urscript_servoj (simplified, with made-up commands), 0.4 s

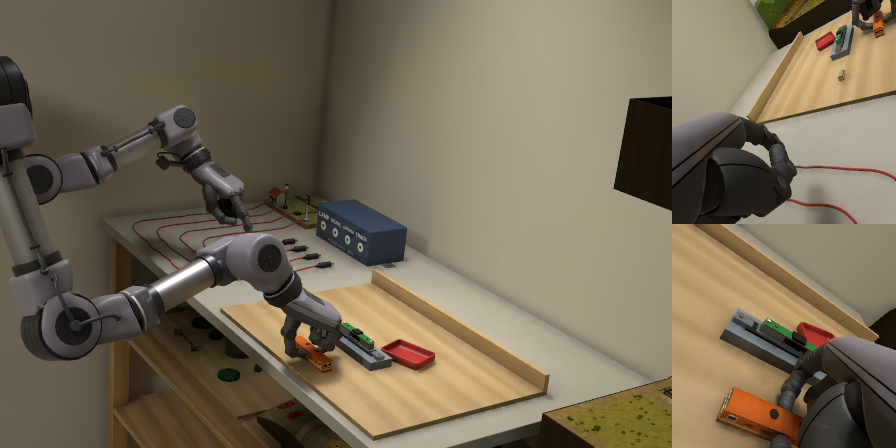R joints 3 24 102 8 -69 27, 507 -436 15, 4 -2 -100, 94 -35 5, 9, tips 15 28 109, 22 61 111, 5 45 62, -12 43 56, -28 40 51. L joints 37 -18 75 19 -85 -48, 622 12 81, 4 -11 -99, -52 85 -12, 0, tips 33 -78 95, 26 -110 121, 5 -40 64, -11 -37 59, -27 -36 54. Torso joints 743. Base. Camera -501 -1605 769, 63 71 -32, 77 -64 9
right: servoj([0.0602, 0.4272, 1.7861, 0.1389, -1.2015, 0.4652])
right: rq_move(230)
right: set_thumb([0.015, 0.028, 0.109])
right: set_index([0.022, 0.061, 0.111])
right: set_middle([0.005, 0.045, 0.062])
right: set_ring([-0.012, 0.043, 0.056])
right: set_little([-0.028, 0.040, 0.051])
left: servoj([0.6464, -0.3193, 1.3059, 0.3320, -1.4835, -0.8303])
left: rq_move(255)
left: set_thumb([0.033, -0.078, 0.095])
left: set_index([0.026, -0.110, 0.121])
left: set_middle([0.005, -0.040, 0.064])
left: set_ring([-0.011, -0.037, 0.059])
left: set_little([-0.027, -0.036, 0.054])
set_torso([0.743])
set_base([0.000, 0.000, 0.0000])

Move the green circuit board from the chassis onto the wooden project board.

right: rq_move(202)
right: set_thumb([0.015, 0.022, 0.108])
right: set_index([0.023, 0.070, 0.110])
right: set_middle([0.005, 0.044, 0.071])
right: set_ring([-0.012, 0.040, 0.064])
right: set_little([-0.027, 0.038, 0.057])
left: set_middle([0.005, -0.040, 0.065])
set_base([0.000, 0.000, -0.0001])
